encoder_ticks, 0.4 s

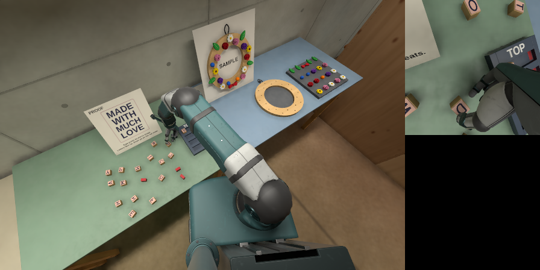R joints -33 76 72 40 72, 487 325 30, -55 32 -77, 55 -55 -63, 21, tips 15 21 124, 16 73 126, 7 43 72. Torso joints 831. Base. Camera 5 168 945, 48 -4 -87, -8 -100 0
1669,2910,2862,2505,2872,21,15,21,124,16,73,126,7,43,72,831,0,0,2048

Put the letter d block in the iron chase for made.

1667,2862,2929,2438,2788,25,15,20,125,16,74,126,7,44,74,831,0,0,2048
